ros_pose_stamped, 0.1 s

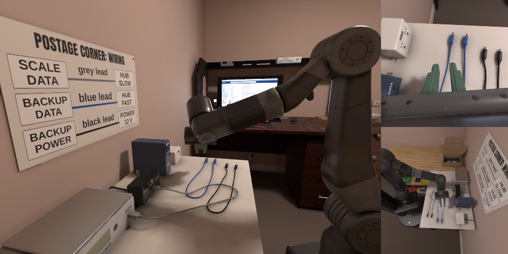R 434 -305 96, -12 -64 -76, -98 18 0, 18. Camera 551 382 334, -11 -97 -21, -99 12 -2
pose: {position: {x: 0.4341, y: -0.3046, z: 0.0958}, orientation: {x: 0.599, y: -0.722, z: 0.222, w: 0.266}}
gripper: {position: 0.0179}

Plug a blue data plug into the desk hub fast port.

pose: {position: {x: 0.4210, y: -0.3423, z: 0.0852}, orientation: {x: 0.542, y: -0.765, z: 0.201, w: 0.282}}
